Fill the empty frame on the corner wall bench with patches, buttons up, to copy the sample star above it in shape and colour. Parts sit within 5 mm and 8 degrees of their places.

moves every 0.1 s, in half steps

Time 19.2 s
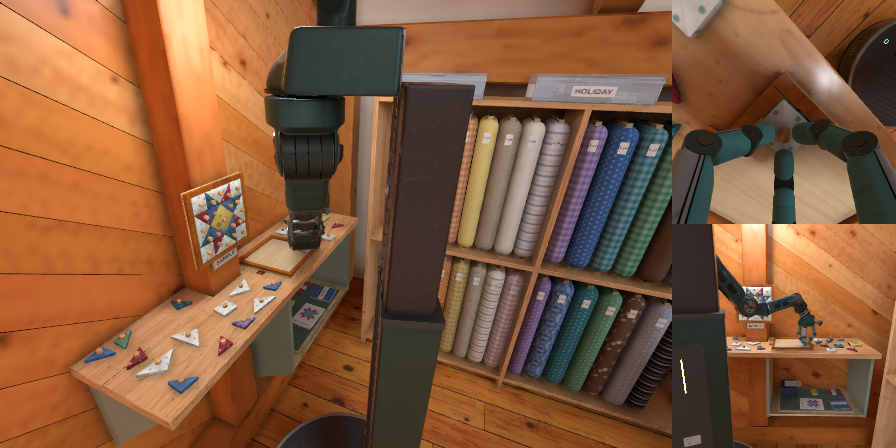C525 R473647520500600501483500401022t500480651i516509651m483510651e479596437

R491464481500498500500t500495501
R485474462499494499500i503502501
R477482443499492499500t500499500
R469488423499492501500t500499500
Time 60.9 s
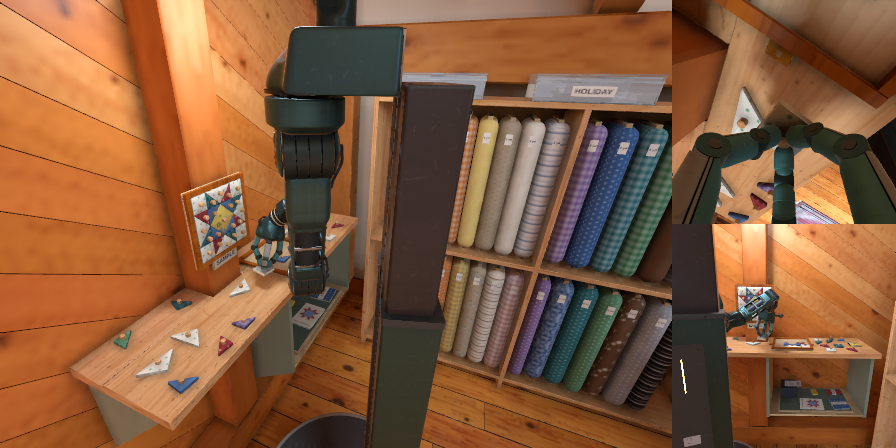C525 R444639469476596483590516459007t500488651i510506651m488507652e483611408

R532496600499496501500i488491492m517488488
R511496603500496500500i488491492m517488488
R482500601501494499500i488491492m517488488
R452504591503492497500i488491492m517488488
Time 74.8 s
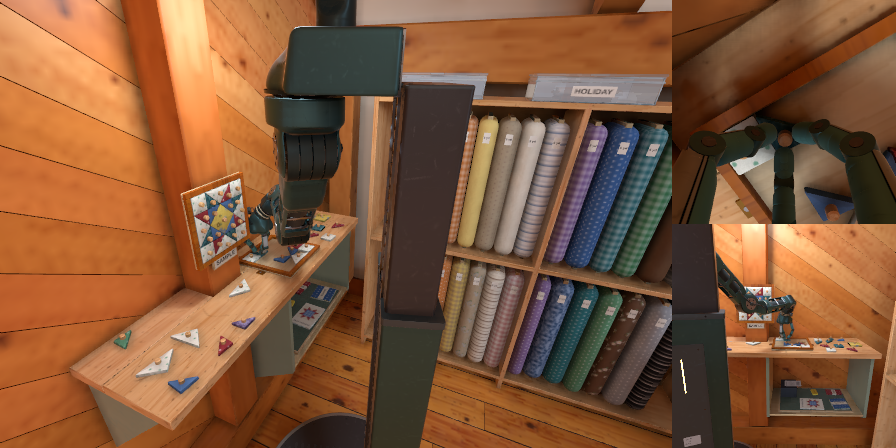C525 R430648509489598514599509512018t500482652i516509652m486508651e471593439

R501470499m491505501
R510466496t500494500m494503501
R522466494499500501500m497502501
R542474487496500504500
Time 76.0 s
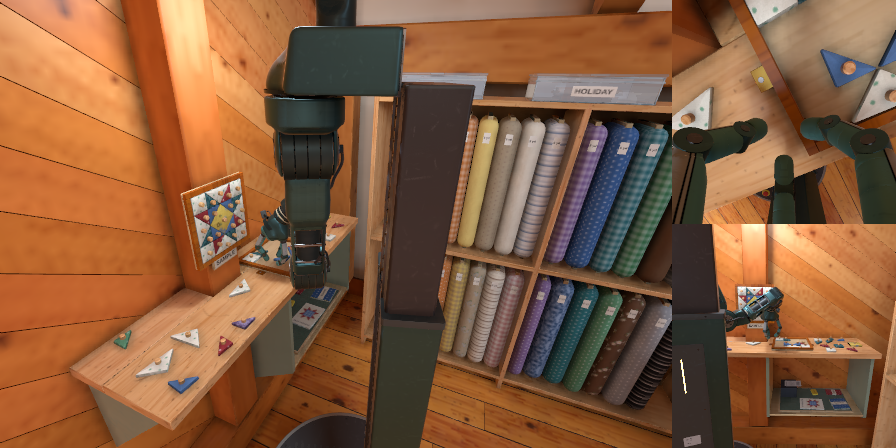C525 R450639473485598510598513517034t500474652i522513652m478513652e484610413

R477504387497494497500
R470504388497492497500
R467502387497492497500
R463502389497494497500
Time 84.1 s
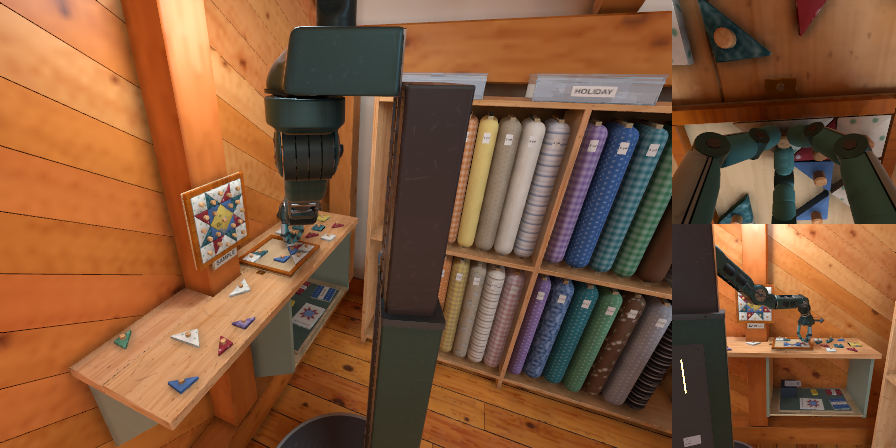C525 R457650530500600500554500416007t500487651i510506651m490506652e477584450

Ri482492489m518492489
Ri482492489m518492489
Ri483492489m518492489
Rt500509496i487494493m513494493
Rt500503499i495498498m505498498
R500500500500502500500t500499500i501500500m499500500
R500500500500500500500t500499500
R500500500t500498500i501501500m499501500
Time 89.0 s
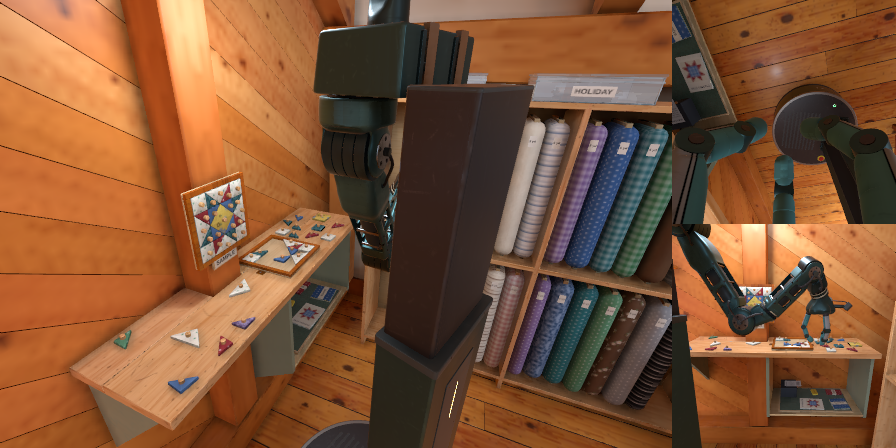C525 R554621486499600500536501407034t500474653i522513653m478513652e531603425

B483502412
B482502413
B482502413
B482502414
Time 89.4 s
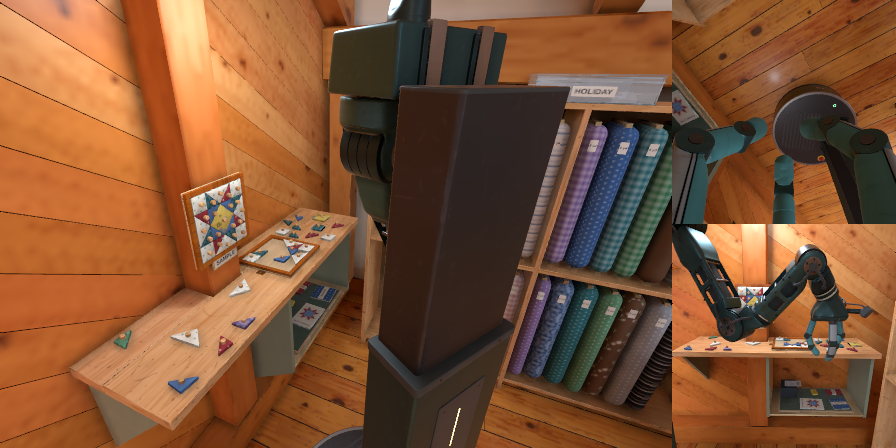C525 R586621468500600501511501401034t500474653i522513653m478513652e548603416

B483502414
B483502416
R500498500499500499500 B483502418
B484502421
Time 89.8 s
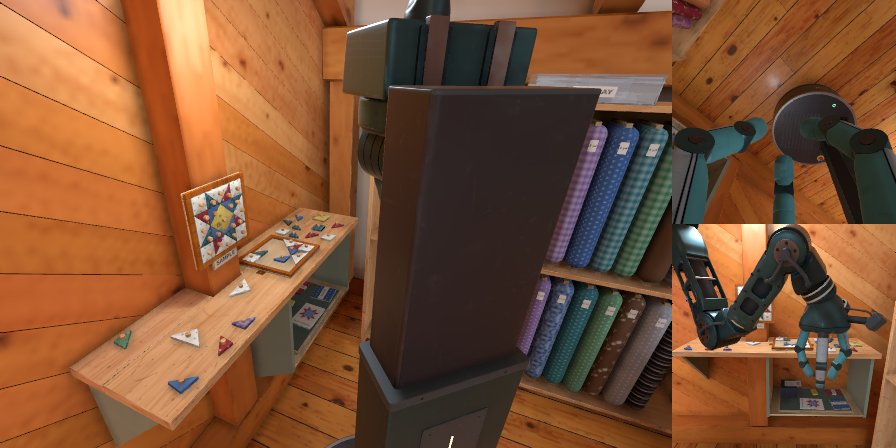C525 R612621445500600500486500401034t500474653i522513653m478513652e562603403

R497498500 B485502424
R497500500 B486502428
B486502432
B487502437
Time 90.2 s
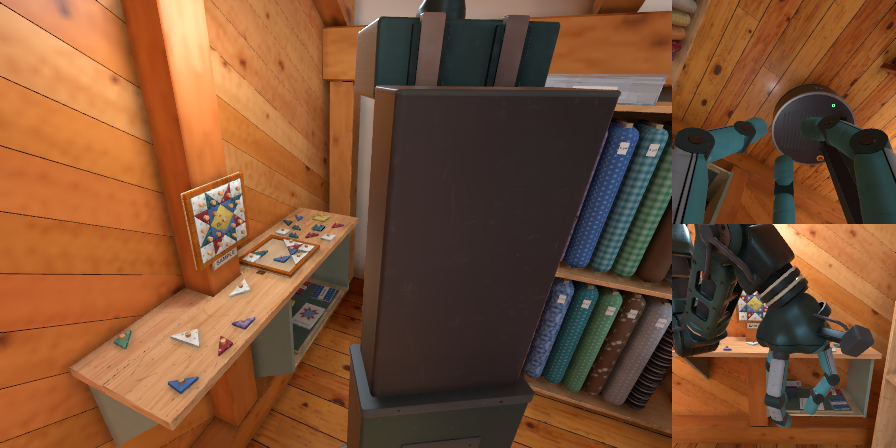C525 R629621420500600500466500406034t500474653i522513653m478513652e572603390

R499500501 B488501441
B490501447
B491501451
B492501457
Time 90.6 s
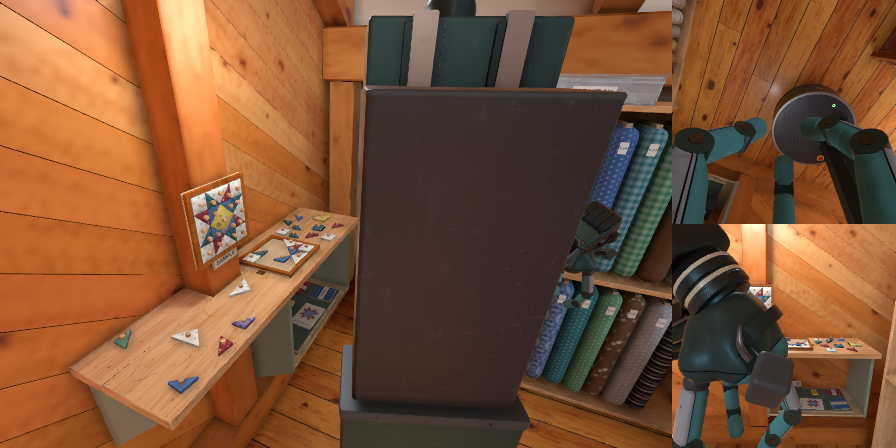C525 R637621401500600500452500412034t500474653i522513653m478513652e576603379

B493501463
B494501470
B495501476
R500500503 B497501484
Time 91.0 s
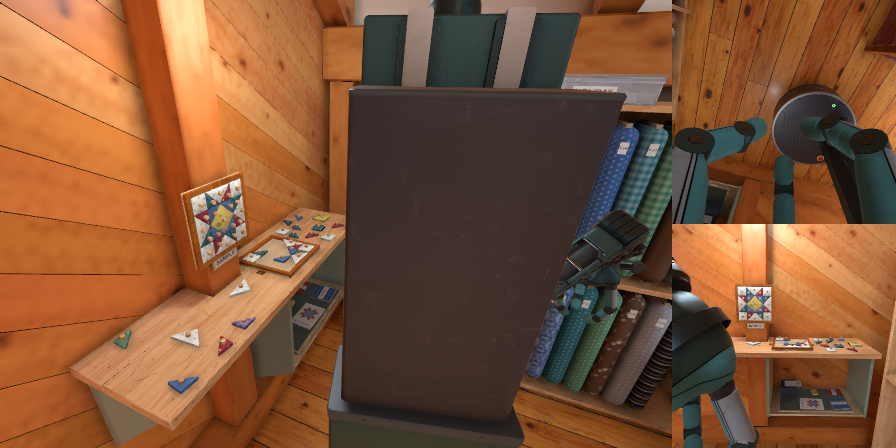C525 R641621389500600500445500416034t500474653i522513653m478513652e578603372

B498501490
B501501496
B508501503
B518501510
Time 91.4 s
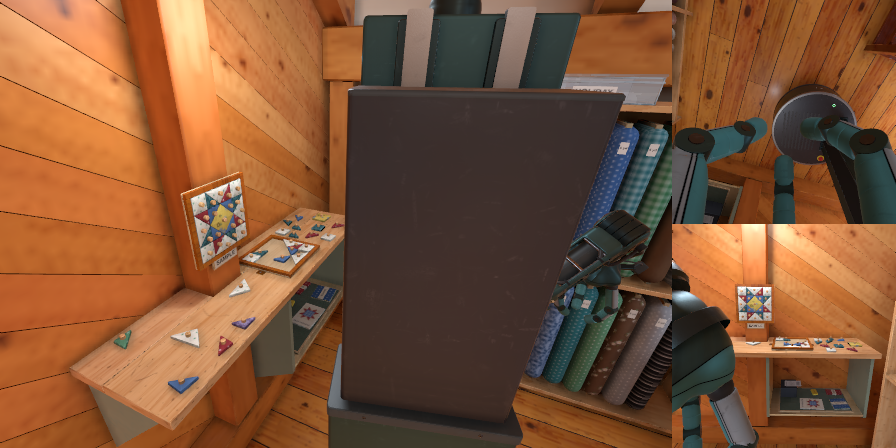C525 R641621392500600500446501416034t500474653i522513653m478513652e579603372

B528501514
B537501516
B546501521
R498500504 B554501528
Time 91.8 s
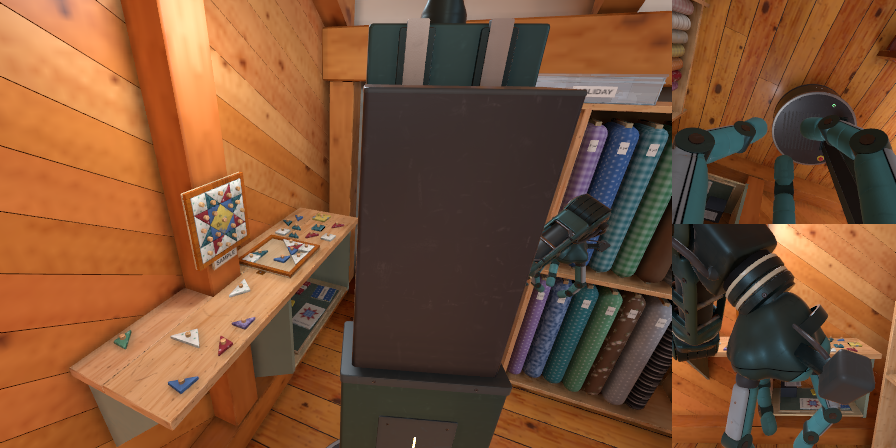C525 R639621416500600500452500412034t500474653i522513653m478513652e579603390

B561502532
R498500504 B565502536
B569502539
B570502541
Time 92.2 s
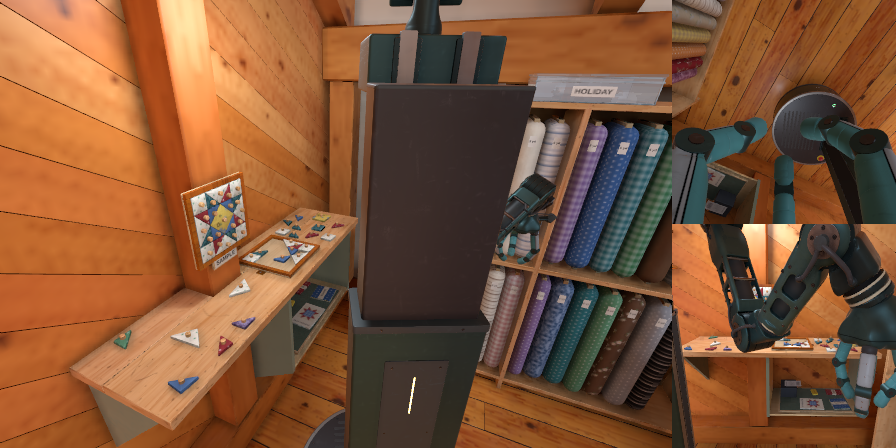C525 R633621457500600500463500407034t500474653i522513653m478513652e576603422

B570502542
B569502541
B566502540
B561501538
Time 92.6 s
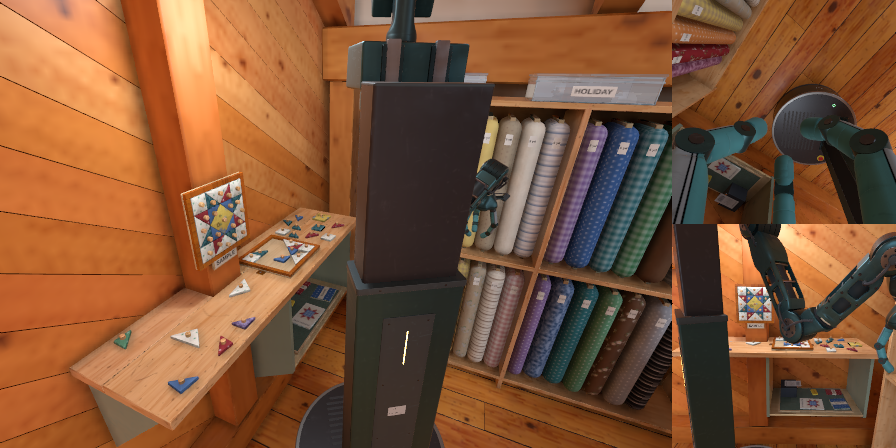C525 R621621497500600500475500403034t500474653i522513653m478513652e569603456

B555501534
B547501530
B539500526
B530500518
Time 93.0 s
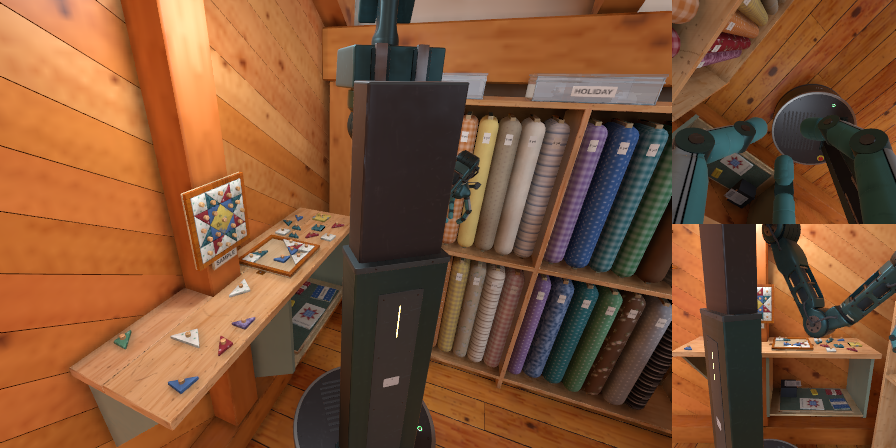C525 R611621523500600500483500401034t500474653i522513653m478513652e562603479

B520500513
B509500507
hold
R502498493
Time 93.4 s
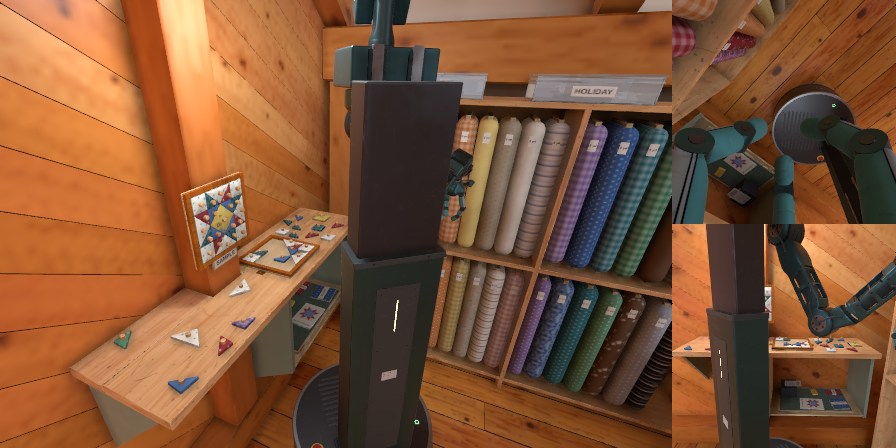C525 R609621527500600500484500401034t500474653i522513653m478513652e560603485

hold
hold
hold
hold
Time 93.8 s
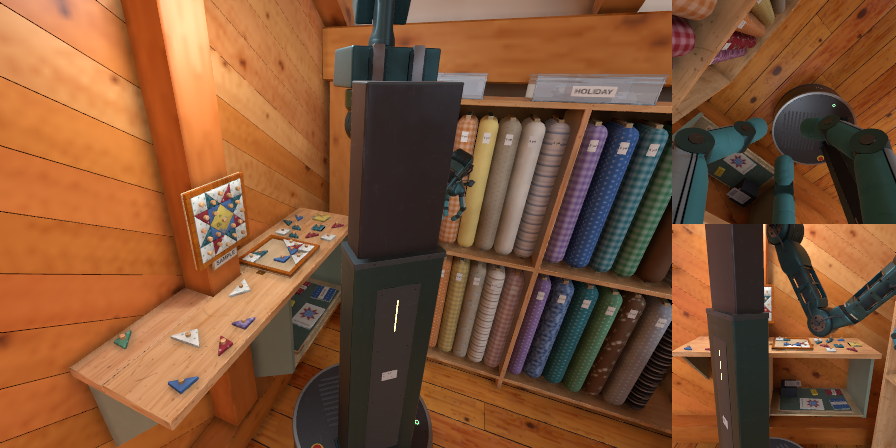C525 R609621527500600500484500401034t500474653i522513653m478513652e560603485

hold
hold
R485502508500498500500
R466506519500494500500
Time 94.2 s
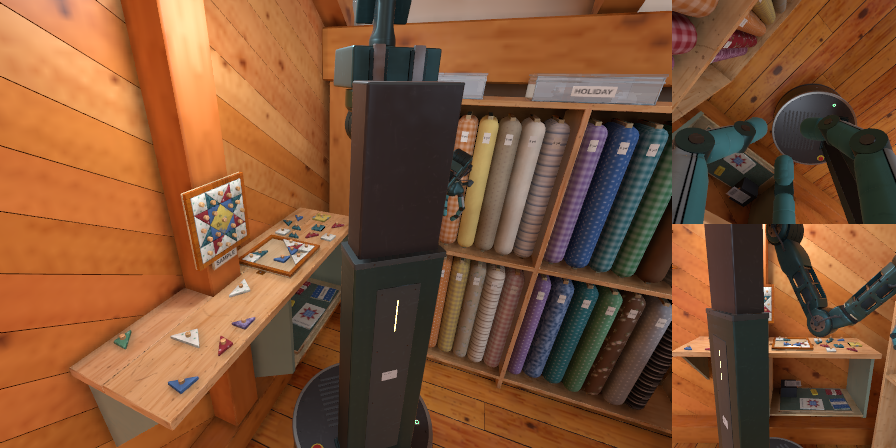C525 R607621528500600500486500401034t500474653i522513653m478513652e559604485

R443512532500488500500
R425514539500486500500
R412516546500484500500
R406518548499482501500
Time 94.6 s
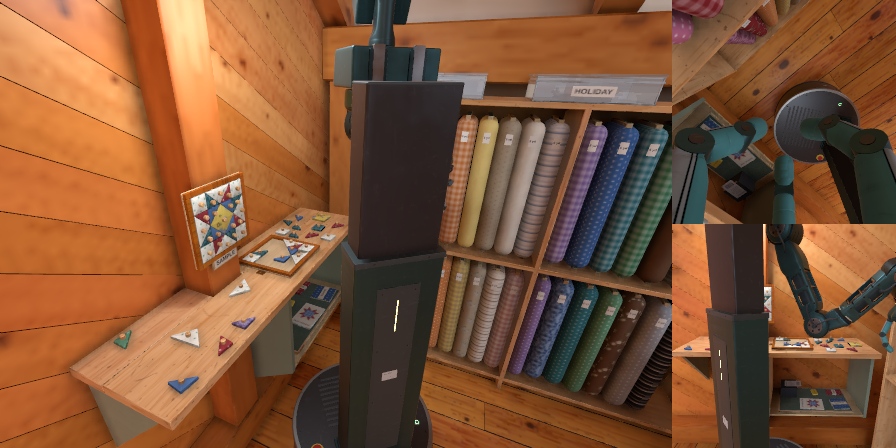C525 R591624536501600500496500400034t500474653i522513653m478513652e551607486

R402518552499482501500
R402518552501482501500
R402518549501482501500
R402518549501482501500
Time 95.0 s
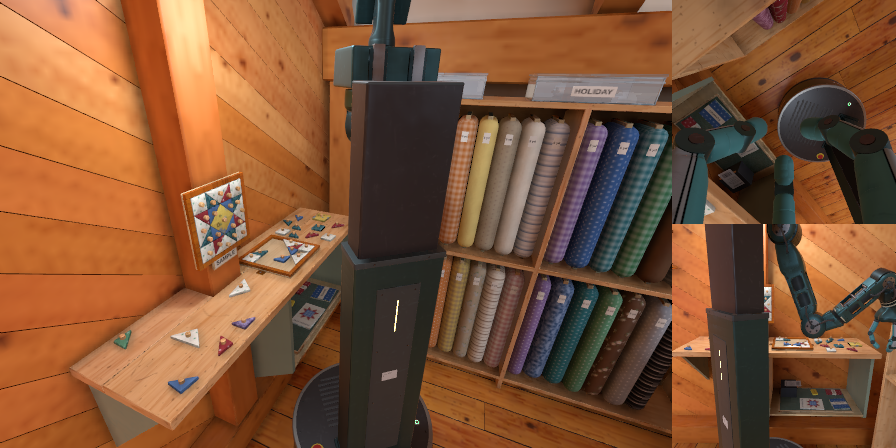C525 R571628547500600499509499400034t500474653i522513653m478513652e541609487

R401518548501480501500
R401516548501480501500
R401518548501482501500
R401518548501482501500
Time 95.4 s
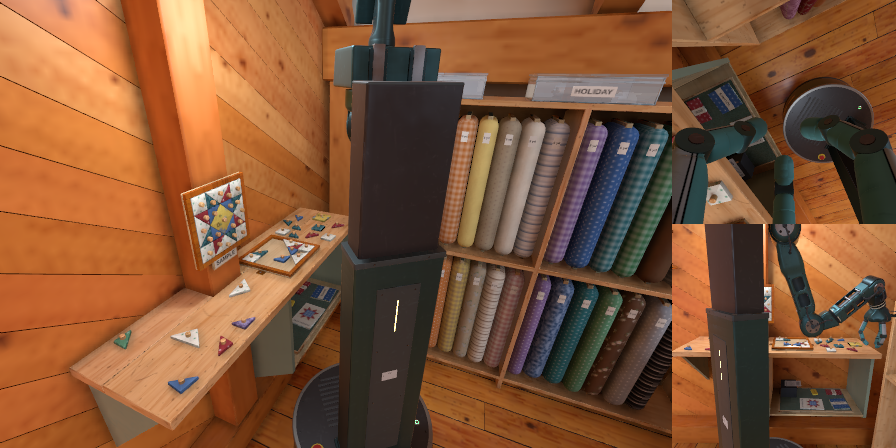C525 R550632557500600500523500403034t500474653i522513653m478513652e534610489

R401518548501482501500
R401518548501482501500
R401520548500482500500
R399520546501482501500
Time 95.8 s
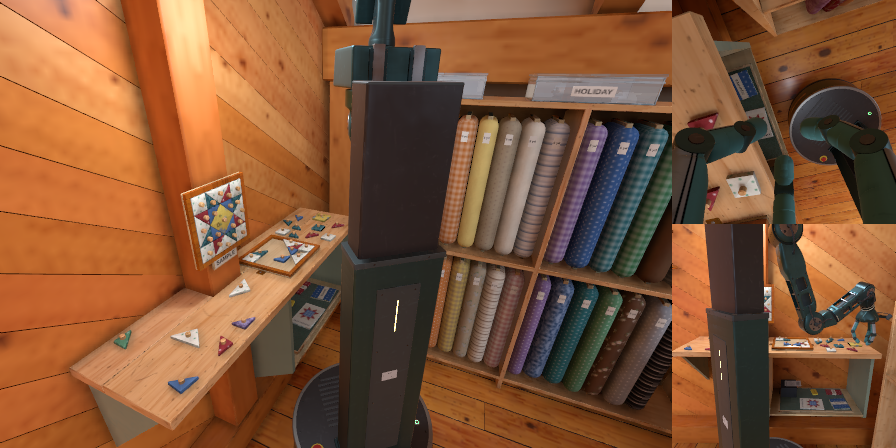C525 R531635566500600499534499406034t500474653i522513653m478513652e528610493

R402524546501482501500
R405528544501482501500
R417528539503484500500
R431524531503488500500
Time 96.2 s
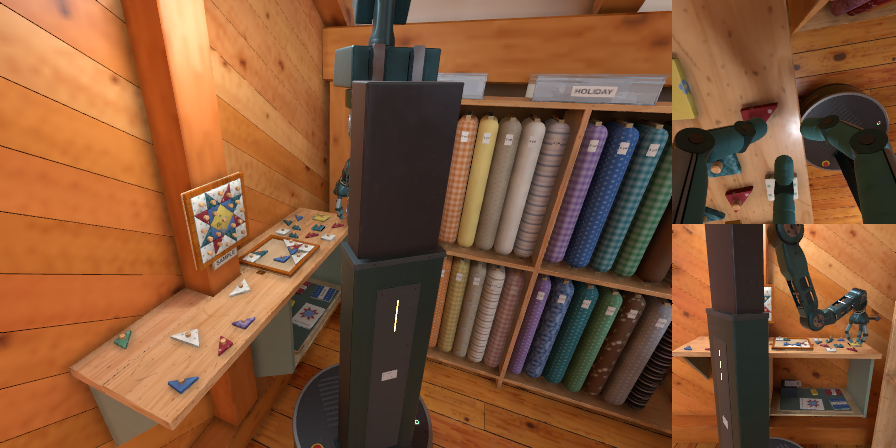C525 R510642576501600500547500412034t500474653i522513653m478513652e522608498

R452518521501492501500
R469512514501494501500
R487506506
R497500503
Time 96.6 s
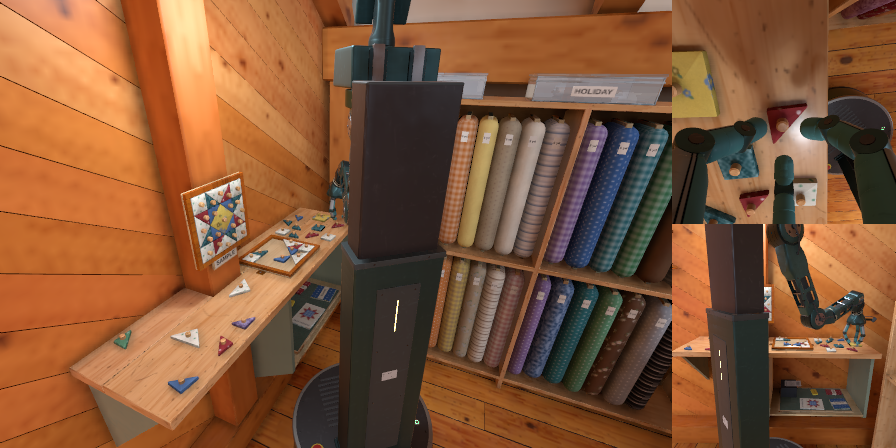C525 R504644579500600500550500413034t500474653i522513653m478513652e519607501

hold
hold
R499520499t500507500i495497500m504498501
R496538498t500512500i490494500m509495501
R496542498t500513500i489494500m510494501
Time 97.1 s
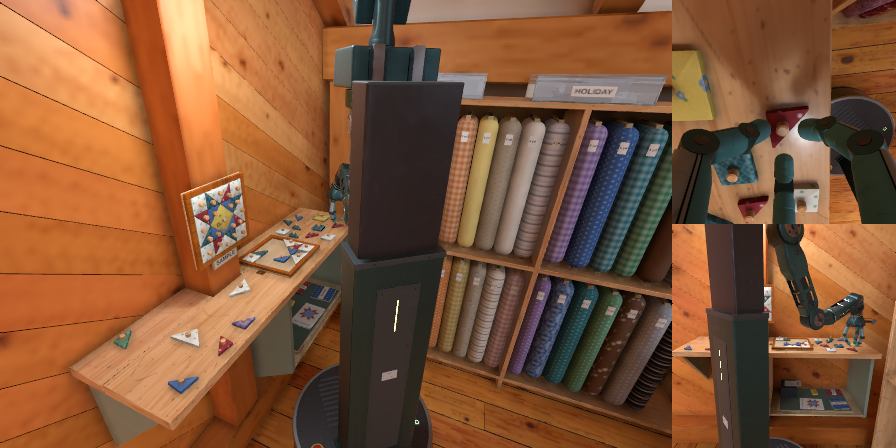C525 R504648578500600500550500413025t500480653i518511653m481511653e519607500

R499532499t500506499i495497499m505497499
R499520499t500502499i498499499m503499499
R499510499t500505498i494497497m506496497
Rt500509497i489494495m511494495
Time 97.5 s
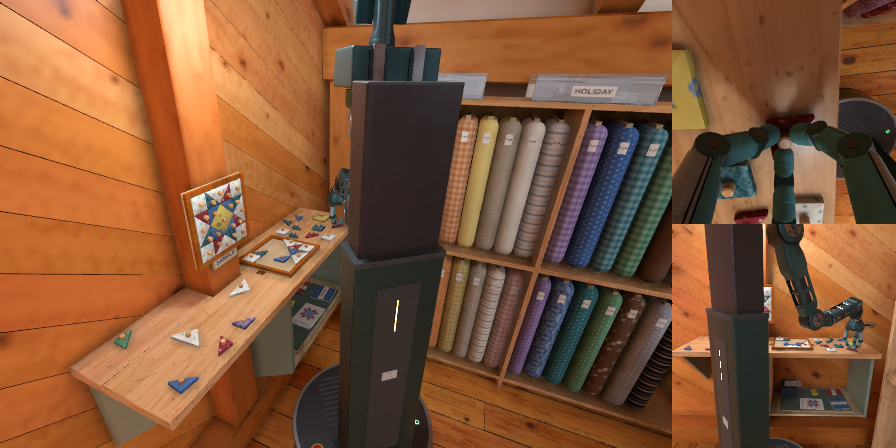C525 R504652578500600501550501413011t500487652i512507652m487507652e519608499

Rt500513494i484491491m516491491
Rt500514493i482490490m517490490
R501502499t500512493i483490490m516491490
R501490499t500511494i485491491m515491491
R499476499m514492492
